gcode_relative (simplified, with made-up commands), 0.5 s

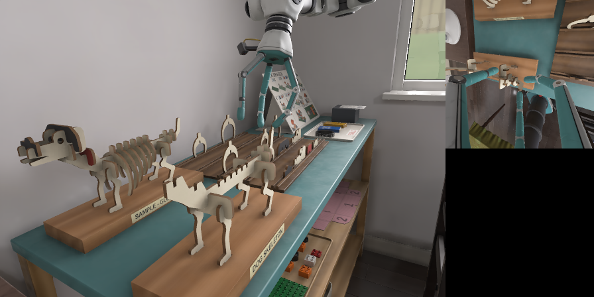R 416 -206 200, 20 33 -92, -77 -52 -36, 59, tips 0 -62 200, 15 9 199, -26 15 200. Base. Camera 471 459 342, 6 -95 -29, -100 -4 -5

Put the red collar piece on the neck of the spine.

G91 G1 X-12.4 Y-56.4 Z-18.7 A-0.3 B4.5 C-19.3 S37.2
M100 (thumb) 0.0 19.7 0.0
M100 (middle) 6.3 -3.9 0.0
